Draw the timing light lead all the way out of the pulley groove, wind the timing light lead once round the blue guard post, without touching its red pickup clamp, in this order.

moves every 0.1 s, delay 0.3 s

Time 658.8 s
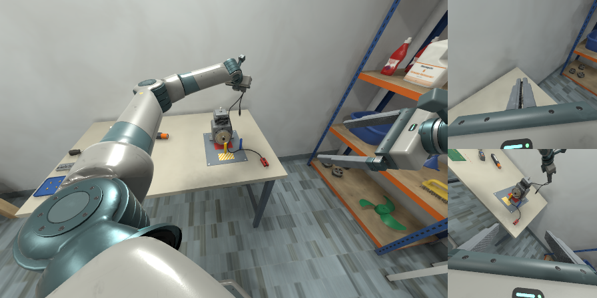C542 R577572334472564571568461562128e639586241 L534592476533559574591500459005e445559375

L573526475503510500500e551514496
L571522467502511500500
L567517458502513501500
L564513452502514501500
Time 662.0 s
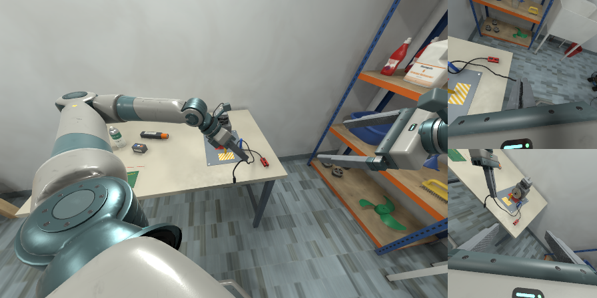C542 R577572335472564571568461562128e639586241 L514612355565576499540465415005e382558348

L420507504502486504500e450494421
L420506507504485503500e456494416
L421506511506485503500e464494417
L422507514507484504500e471494420
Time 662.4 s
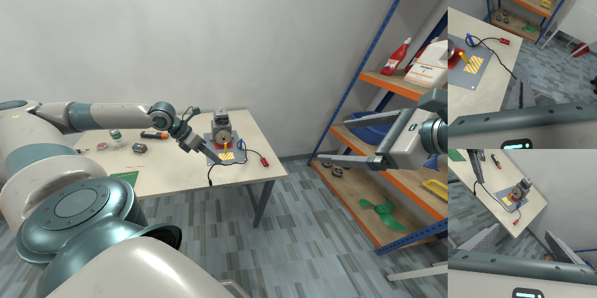C542 R578572335472564571568461562128e639586241 L487615354561579506552466422005e362555323

L424509519508484505500e478495428
L426512523509484505500e485495437
L431518529510484506500e490498452
L437525534510484507500e495501471
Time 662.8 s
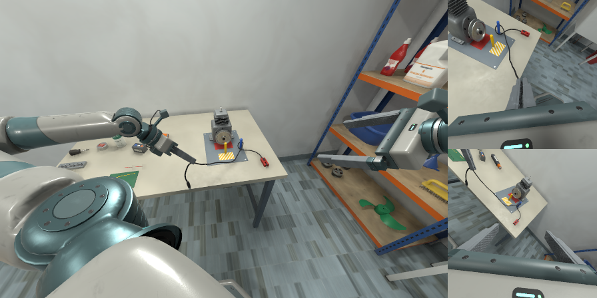C541 R578572335472564571568461562128e639586241 L461617358556580522566472430005e351553295

L449536541509485507500e498511494
Re500499500 L462545545508486507500e502519515
Re500500500 L474549547507488507500e505526529
L481549546506490507500e507529535
